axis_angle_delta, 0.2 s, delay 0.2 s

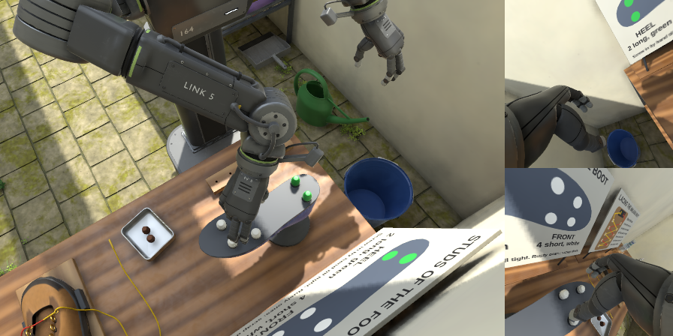R 582 -164 264, 0 0 -100, 52 -85 0, 66, tips 12 0 105, 20 79 106, 5 78 106, -8 34 55, -18 33 50. L 450 207 286, 0 0 -100, -95 -32 0, 53, tips 13 -7 104, 20 -72 106, 5 -72 105, -8 -34 55, -18 -33 50. Base. Camera 762 -246 864, -39 20 -90, 52 86 -4

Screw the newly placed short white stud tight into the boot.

right position: -5.4 -0.6 4.3; rotation: 0.01 0.00 1.00 13.3; gripper: 8.1; thumb: 0.0 -1.1 -0.2; index: 0.0 1.0 -0.1; middle: 0.0 1.1 0.0; ring: 0.0 0.0 0.0; little: 0.0 0.0 -0.1
left position: 0.0 0.0 0.0; rotation: 0.64 -0.76 0.13 0.1; gripper: 5.3; thumb: 0.0 0.0 0.0; index: 0.0 0.0 0.0; middle: 0.0 0.0 0.0; ring: 0.0 -0.1 0.0; little: 0.0 0.0 0.0
base: 0.0 0.0 0.0
